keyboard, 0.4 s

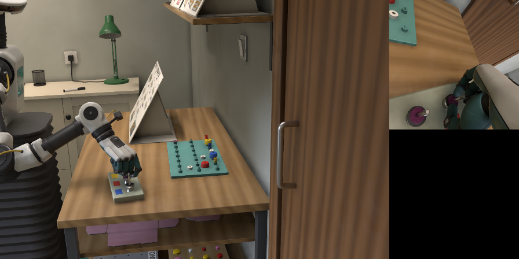R -229 558 1273, 0 100 0, 86 0 -50, 6, tips 18 32 106, 18 61 108, 7 45 64, -10 42 57, -22 41 52. Base. Camera 594, -1 30 95, 100 3 0

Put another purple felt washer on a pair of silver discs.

> r2 z4 thumb 0 -7 2 index -1 7 2
